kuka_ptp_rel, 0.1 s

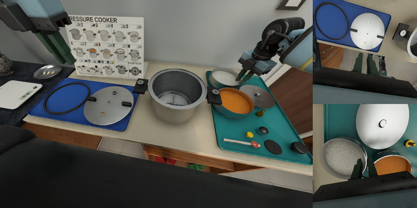R joints 121 35 -96 60 -85 90 85, 642 -321 81, 2 -1 -100, -87 -50 -1, 16. L joints 145 59 -86 112 117 -111 59, 396 297 270, 0 0 -100, 0 -100 0, 14. Torso joints 422. Base. Camera 179 13 421, 59 11 -80, 18 -98 0

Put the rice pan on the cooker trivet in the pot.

R: PTP_REL {A1 -0.49, A2 0.27, A3 -0.08, A4 0.48, A5 -0.19, A6 -0.54, A7 0.21}
